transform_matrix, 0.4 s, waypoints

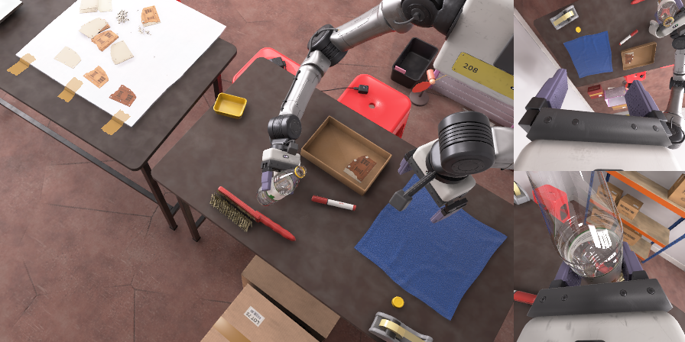R 525 -337 165, 86 43 -27, 51 -74 44, 60. L 541 -29 580, 1 -1 -100, -51 -86 1, 94. Camera 991 -92 1359, -36 -24 -90, -56 83 0
right matrix: 0.007 0.508 0.861 0.525 0.512 -0.742 0.433 -0.337 0.859 0.438 -0.266 0.165; gripper: 0.060
left matrix: 0.862 -0.507 0.006 0.541 -0.507 -0.862 -0.015 -0.029 0.012 0.010 -1.000 0.580; gripper: 0.094

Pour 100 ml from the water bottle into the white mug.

right matrix: -0.006 0.406 0.914 0.492 0.596 -0.733 0.329 -0.425 0.803 0.546 -0.238 0.157; gripper: 0.057
left matrix: 0.862 -0.507 0.006 0.541 -0.507 -0.862 -0.014 -0.030 0.012 0.009 -1.000 0.580
